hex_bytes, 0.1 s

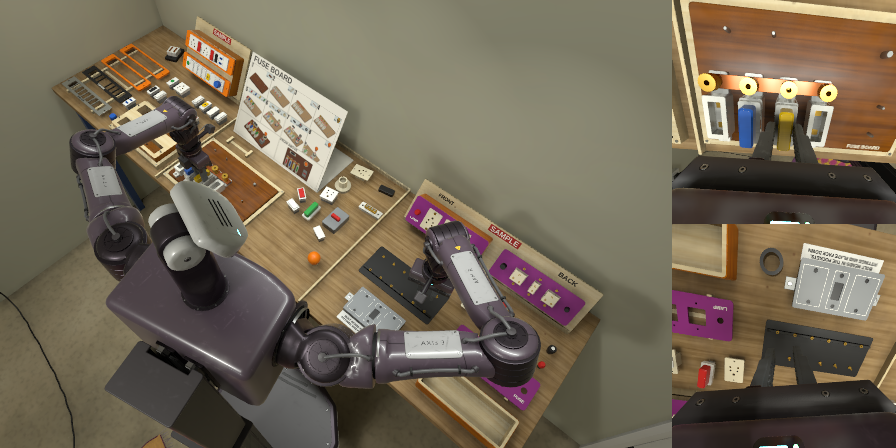R 244 1139 502, 0 100 0, -89 0 45, 24. L -438 1203 949, 0 100 0, 74 0 -67, 24. Base. Camera 1270, 0 85 53, 100 0 0

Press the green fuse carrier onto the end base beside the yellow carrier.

800800800800800800C817F8801800800800800C81800800800
